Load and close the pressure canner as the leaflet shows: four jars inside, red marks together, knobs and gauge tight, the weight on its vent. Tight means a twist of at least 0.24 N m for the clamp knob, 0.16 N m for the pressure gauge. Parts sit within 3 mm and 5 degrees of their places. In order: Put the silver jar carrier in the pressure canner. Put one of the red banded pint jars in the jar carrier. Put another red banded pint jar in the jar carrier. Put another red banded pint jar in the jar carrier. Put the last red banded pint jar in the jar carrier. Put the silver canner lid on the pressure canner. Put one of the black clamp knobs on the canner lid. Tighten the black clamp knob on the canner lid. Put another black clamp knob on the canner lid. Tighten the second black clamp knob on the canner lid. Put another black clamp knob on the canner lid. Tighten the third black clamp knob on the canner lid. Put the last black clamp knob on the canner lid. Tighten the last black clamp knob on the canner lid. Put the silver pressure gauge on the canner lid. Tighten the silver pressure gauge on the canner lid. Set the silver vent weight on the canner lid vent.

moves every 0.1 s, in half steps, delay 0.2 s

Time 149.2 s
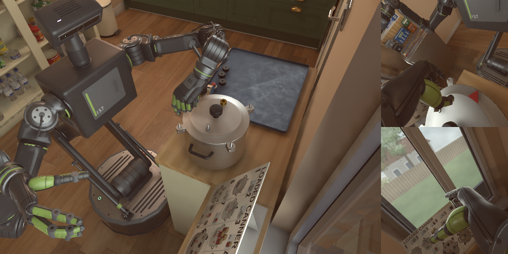C550 R440626309596524515519481404096t515488623i521606624m504606625r487607622l472604602e362689326 L487669408501600501586498552030t515484624i515422625m506457574r490459566l478461559e515652488

L497498496
hold
hold
hold
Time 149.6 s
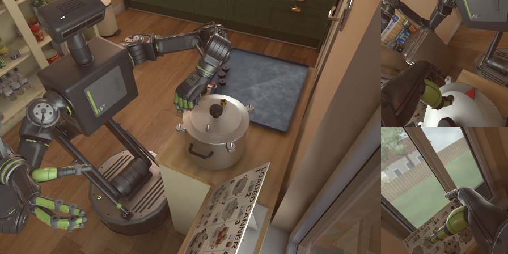C550 R443625313596525514520480404096t515488623i521606624m504606625r487607622l472604602e362689326 L490669411500600499585500552030t515484624i515422625m506457574r490459566l478461559e515652489

hold
hold
hold
L501482507
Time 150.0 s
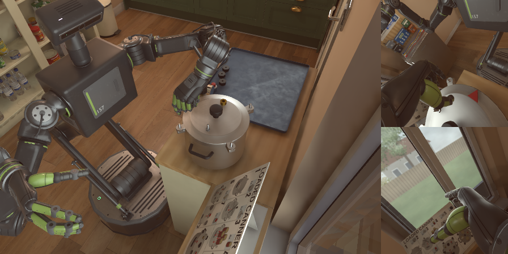C550 R441625311596525514519481404096t515488623i521606624m504606625r487607622l472604602e362690326 L489669410501600500586499552030t515484624i515422625m506457574r490459566l478461559e515652488

L506468519
L516472550494496499500
L528486579488492496500
L535500599483488493500
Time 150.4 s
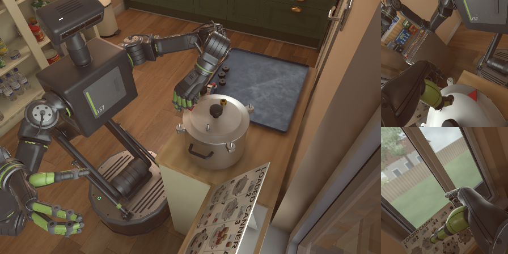C550 R442625311596525514519480404096t515488623i521606624m504606625r487607622l472604602e362689326 L489666411501600500586499552030t515484624i515422625m506457574r490459566l478461559e515650489

L536510601479484493500e472524631
L533516598478480490500
L531518594479478489500
L528520590480476487500
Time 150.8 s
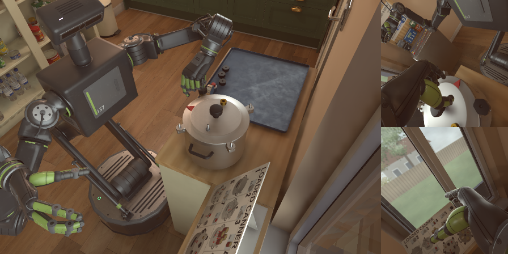C550 R442625312596525514520480404096t515488623i521606624m504606625r487607622l472604602e362689326 L496665427505599490582502558030t515484624i515422625m506457574r490459566l478461559e512655512

L529520589481476485500
L528522590484476484500
L529522593485474485500
L531522594492472486500
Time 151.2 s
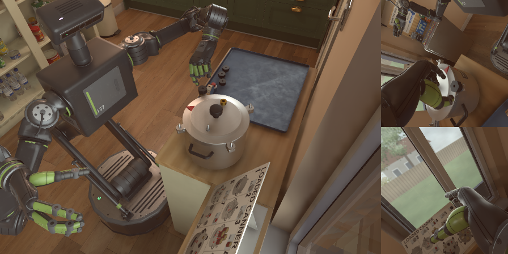C550 R442625312596525514520480404096t515488623i521606624m504606625r487607622l472604602e362690326 L504670449518595474570506572030t515484624i515422625m506457574r490459566l478461559e497660540

L533524595496472491500
L534524593500472496500e416504546
L535522594504470497500
L536524592506472501500
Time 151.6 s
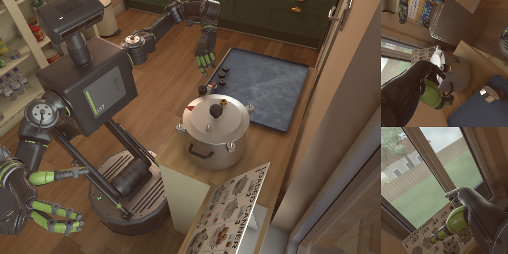C550 R441625312596525514520480404096t515488623i521606624m504606625r487607622l472604602e362690326 L511674466532590471557507582030t515484624i515422625m506457574r490459566l478461559e474660558

L536524592506472506500
L536522590508472511500
L536524588509472516500
L537528584507474520500
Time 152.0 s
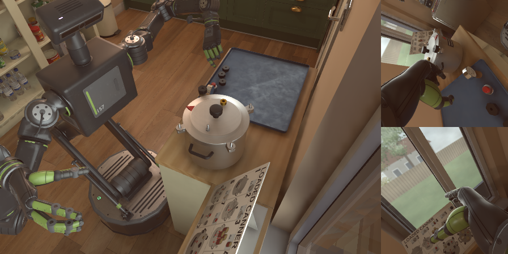C550 R441625312596525514520480404096t515488623i521606624m504606625r487607622l472604602e362690326 L520680489537591481535505593030t515484624i515422625m506457574r490459566l478461559e460661564

L538532582507474524500
L536536576506476526500
L533542570506478526500
L530556566505482528500
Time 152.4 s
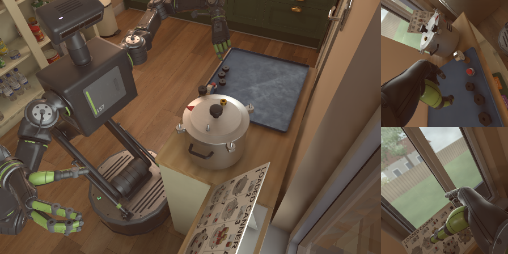C550 R441625312596525514520480404096t515488623i521606624m504606625r487607622l472604602e362690326 L528687508525596493515503599030t515484624i515422625m506457574r490459566l478461559e457659565

L528566561505484525500
L522568544504488518500
L513562526503494511500
L506546510
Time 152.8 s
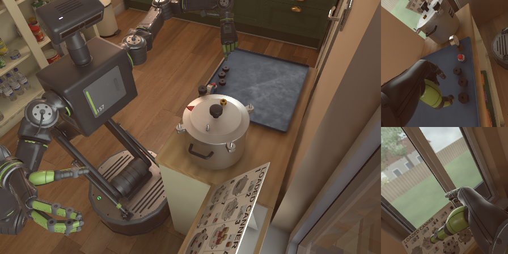C550 R442625312596525514520480404096t515488623i521606624m504606625r487607622l472604602e362689326 L535699523506600498500502600030t515484624i515422625m506457574r490459566l478461559e462658563

L501528503
L500510500
hold
L501498498500500500500
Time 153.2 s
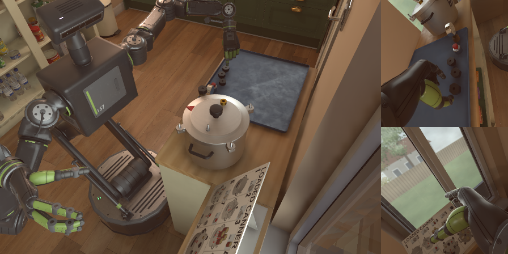C550 R442625312596525514520480404096t515488623i521606624m504606625r487607622l472604602e362689326 L536709527501600500498501600030t515484624i515422625m506457574r490459566l478461559e465658562

hold
L499502497
L497518496
L497536496499498502500
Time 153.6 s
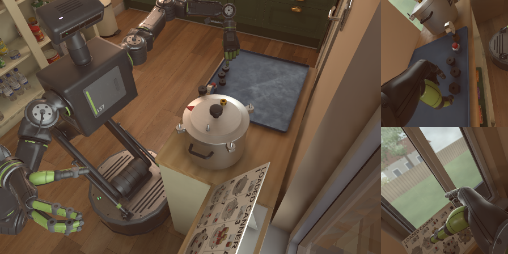C550 R442625312596525514519480404096t515488623i521606624m504606625r487607622l472604602e362689326 L537710527501600500497500600030t515484624i515422625m506457574r490459566l478461559e465658562

L499542497
L501538498
L500528500
L500518500
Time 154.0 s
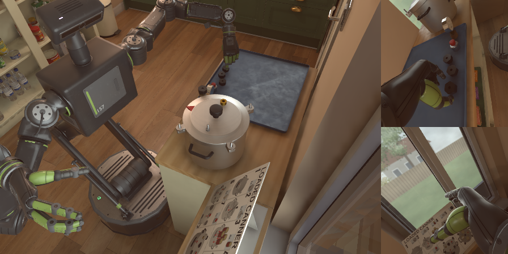C550 R442625312596525514519480404096t515488623i521606624m504606625r487607622l472604602e362689326 L536717527500600499497501600030t515484624i515422625m506457574r490459566l478461559e466659562

L499508497
hold
hold
hold
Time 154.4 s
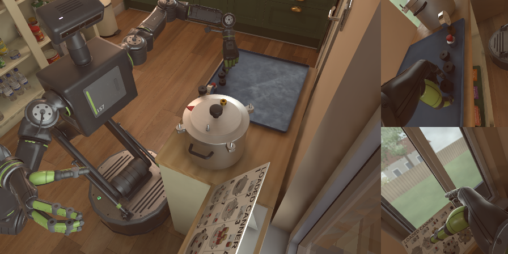C550 R442625312596525514519480404096t515488623i521606624m504606625r487607622l472604602e362689326 L536722527500600499497501600030t515484624i515422625m506457574r490459566l478461559e466659562

hold
hold
L500496496
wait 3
Lt500495500i500505500
hold
Li500505500
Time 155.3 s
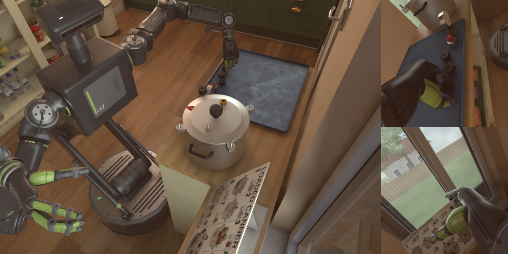C550 R442625312596525514519480404096t515488623i521606624m504606625r487607622l472604602e362689326 L536722526500600499497501600030t515484624i515422625m506457574r490459566l478461559e466659562

Lt500497500i500505500
Lt500497500
Lt500497500i500505500
Lt499500500i500501500
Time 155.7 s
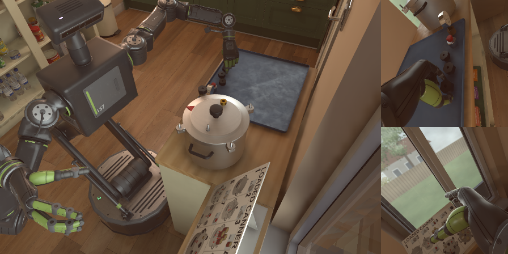C550 R442625312596525514519480404096t515488623i521606624m504606625r487607622l472604602e362689326 L536722526500600499497501600023t515480624i515428625m507457574r490459566l478461559e466659562

Lt500494499i501507498m500500499r500500499l501500499
L498488499t501487498i502513497m500500497r500500497l501500497
L499476497t502483496i502516495
L498452487i501515496m500500497r500500497
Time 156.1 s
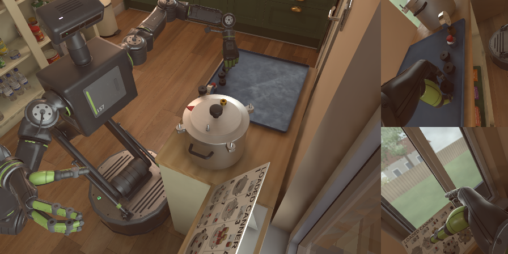C550 R442625312596525514519480404096t515488623i521606624m504606625r487607622l472604602e362689326 L536721526500600499497501600020t515478624i516431625m507457574r490459565l479461559e466659562

L497432476502496501500t501485497i501514497m500500497r500500497l501500498
L496424452502488501500t501491499i501508499m500500497l501499498
L495426429500482500500t501493499i501507499m500500497r500500497l500500498e492498502
L494434415500474500500m500500497l500500498e495498502
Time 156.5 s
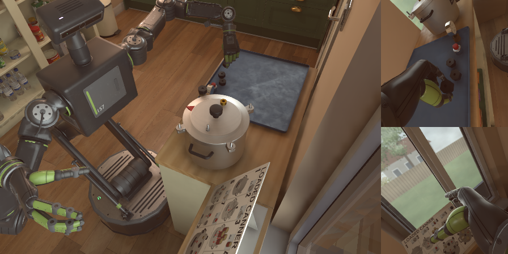C550 R442625312596525514519480404096t515488623i521606624m504606625r487607622l472604602e362689326 L536710523500600500494500600018t515477624i515432625m507457570r490460561l479460556e465658562

L494446410500468500500m500500497r500499497l500500498e497496501
L496456416498464499500m500500497l500499498e500496500
L496464423498462499500
L497468426500462500500m500499498r500499499l500499499
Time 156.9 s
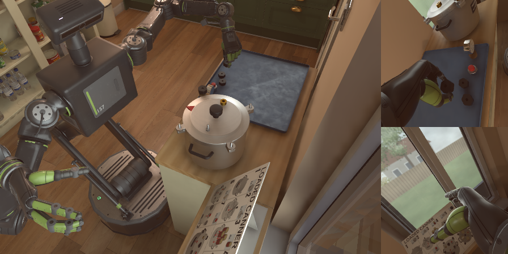C550 R441625312596525514519480404096t515488623i521606624m504606625r487607622l472604602e362689326 L534697505500600500474500597019t516477624i515431626m507457566r490459558l479460553e464657563

L495470425499462502500
L495472425497462501500t500491498i501510498m500499499r500499499l500499499
L495472425500462500500t500492498i501509498
L494472426500462500500t500490498i501510498
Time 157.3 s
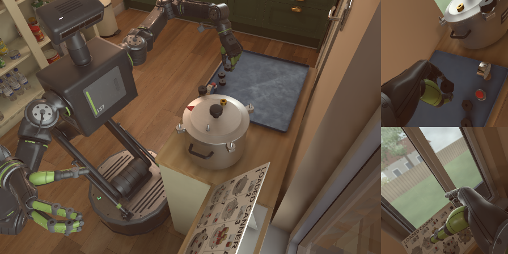C550 R442625312596525514519480404096t515488623i521606624m504606625r487607622l472604602e362689326 L533692491500600501451499587019t516477624i515431626m507456564r490458557l478459552e467656561

L494474426500462500500t501488498i502512497r500499499
L494474426500464500500t501486497i502514496
L495474425499462502500t501485497i502515496
L494474426499462502500t501483496i502516495
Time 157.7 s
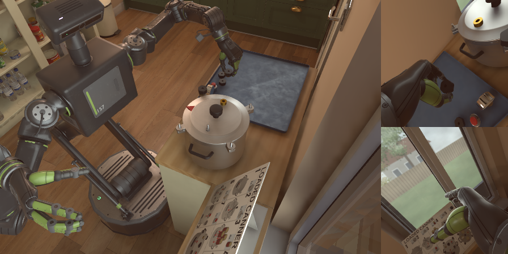C550 R442625312596525514519480404096t515488623i521606624m504606625r487607622l472604602e362689326 L532685473500600501426499568019t515477624i515431625m507455563r490457556l478458551e478658556

L494474426500462500500e592524411
L494472426500462500500e585512398
L494472426500462500500t502483496e575502395
Re500502500 L493474425500464500500e563484393
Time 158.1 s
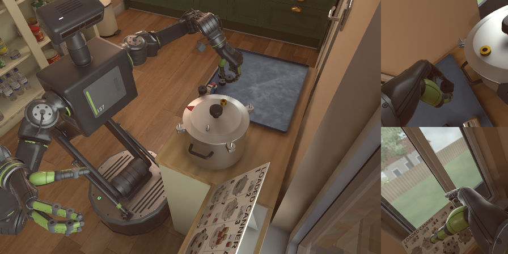C550 R442625312596525514519480404096t515488623i521606624m504606625r487607622l472604602e362689326 L530680457500600500410499544019t515477624i515432625m507455563r490457556l478458551e497664540

L492474427502464501500e547464396
L493472428503462499500e536450399
L493472428501462498500e523436408
L492472427500464500500e510422419
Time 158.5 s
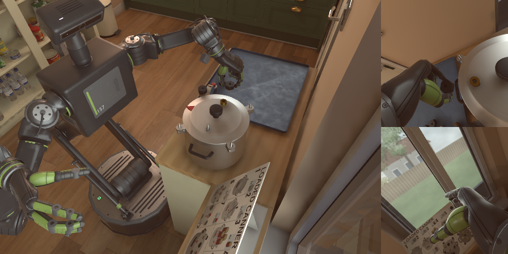C550 R442625311596525514519480404096t515488623i521606624m504606625r487607622l472604602e362689326 L529674441499600501402499517019t515477624i515432625m507455563r490457556l478458551e511661517

L493472428500464500500e498414419
L494472431498464499500e488414418
L492470430498462499500e480422414
L493470428498462499500e473428408
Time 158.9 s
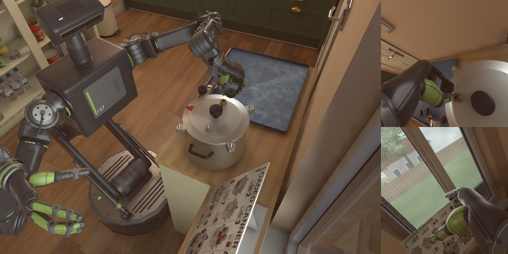C550 R442625311596525514519480404096t515488623i521606624m504606625r487607622l472604602e361689326 L528669425499600502401500490019t515477624i515432625m507455563r490457556l478458551e513645498

L493472428500464500500e465436406
L493474428500464500500e458446402
L494478426498464499500e451456398
L494482419499466497500e445472388
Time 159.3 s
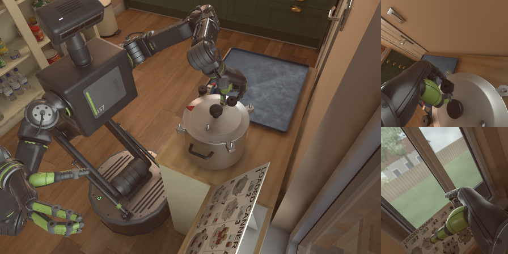C550 R442625311596525514519480404096t515488623i521606624m504606625r487607622l472604602e361689326 L526663409499600502408500462019t515477624i515432625m507455563r490457556l478458551e507629478

L494490415501468498500e434488378
L494512415500474500500e433510380
L495532417498478499500e441542386
L495548443498486499500e469554419
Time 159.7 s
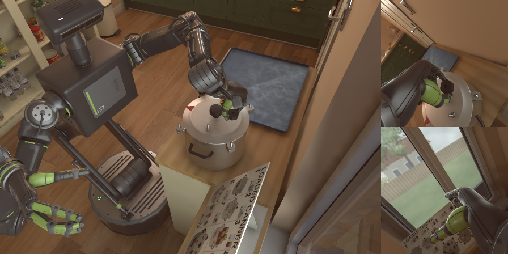C550 R442625311596525514519480404096t515488623i521606624m504606625r487607622l472604602e361689326 L525661391499600503420501440019t515477624i515432625m507455563r490457556l478458551e495622453

L498554474498494499500e497544464
L502542496498498499500t502484497i502514497e511528492
L501528503t501490498i501508498m500499499e512520495
L499512502t501492499i501506499
